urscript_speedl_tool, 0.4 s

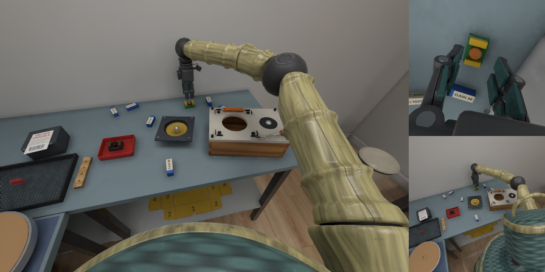R -89 483 801, 0 100 -1, -29 1 96, 48. Base. Head 3 46. Camera 568, 0 72 70, 100 0 0

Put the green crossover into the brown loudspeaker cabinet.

speedl(in_tool([-0.003, -0.007, 0.093, 0.00, 0.00, -0.05]), a=5)
rq_move(145)
set_base([0.000, 0.000, 0.000])
set_head([0.00, 0.00])
